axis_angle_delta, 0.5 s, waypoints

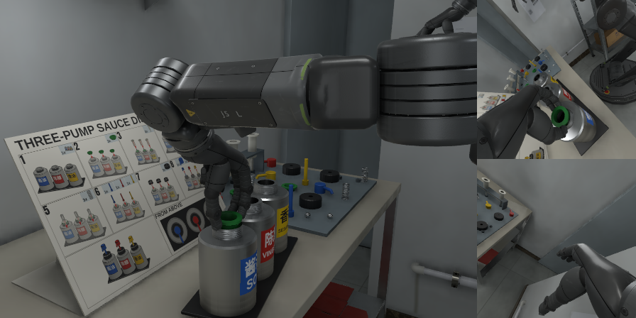R 628 -316 370, 0 0 -100, 83 56 0, 96, tips 15 -12 123, 21 106 124, 4 106 125, -13 107 122, -28 104 102. L 108 579 155, 1 -1 -100, -58 82 -1, 38, tips 16 -20 124, 24 -72 126, 6 -72 125, -10 -42 58, -21 -41 52. Base. Camera -483 796 421, 89 -36 -27, -37 -93 0

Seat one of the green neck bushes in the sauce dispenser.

right position: 0.0 0.1 0.0; rotation: 0.87 0.22 -0.43 0.4; thumb: 0.0 0.0 0.0
left position: 0.0 0.0 0.0; rotation: 0.88 0.46 0.08 0.3; gripper: 4.2; thumb: 0.0 0.3 0.0; index: 0.0 -0.3 0.0; middle: 0.0 -0.2 0.0; ring: 0.1 0.1 0.0; little: 0.0 0.0 0.0
base: 0.0 0.0 0.0
